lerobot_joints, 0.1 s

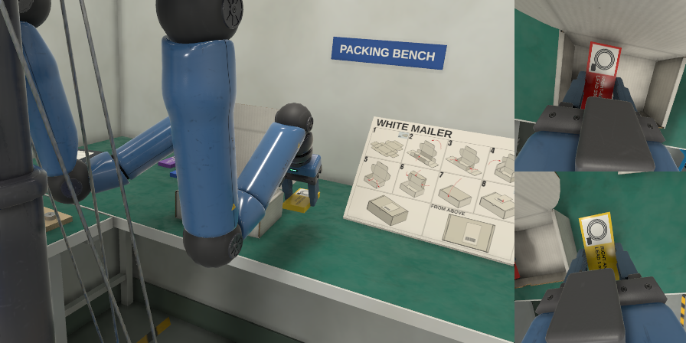R joints -3 2 124 3 -99 -5, 507 -182 111, 44 7 -89, 16 -99 0, 52. L joints -29 5 116 -17 -99 33, 492 59 88, 44 8 -89, 17 -98 -1, 52. Torso joints 651. Base. Camera -427 -645 502, 80 51 -31, 55 -83 6
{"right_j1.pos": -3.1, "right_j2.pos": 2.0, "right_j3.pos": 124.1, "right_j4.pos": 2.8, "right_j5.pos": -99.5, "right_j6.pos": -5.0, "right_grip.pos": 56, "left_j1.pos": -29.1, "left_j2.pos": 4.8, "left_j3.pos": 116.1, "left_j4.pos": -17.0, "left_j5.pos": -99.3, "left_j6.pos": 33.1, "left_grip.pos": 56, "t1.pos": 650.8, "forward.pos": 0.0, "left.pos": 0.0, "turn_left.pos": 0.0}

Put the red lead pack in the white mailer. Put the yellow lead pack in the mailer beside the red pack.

{"right_j1.pos": -3.1, "right_j2.pos": 2.0, "right_j3.pos": 124.1, "right_j4.pos": 2.8, "right_j5.pos": -99.5, "right_j6.pos": -5.0, "right_grip.pos": 45, "left_j1.pos": -29.2, "left_j2.pos": 2.4, "left_j3.pos": 111.4, "left_j4.pos": -16.8, "left_j5.pos": -92.4, "left_j6.pos": 35.7, "left_grip.pos": 45, "t1.pos": 650.9, "forward.pos": 0.1, "left.pos": 0.0, "turn_left.pos": 0.0}
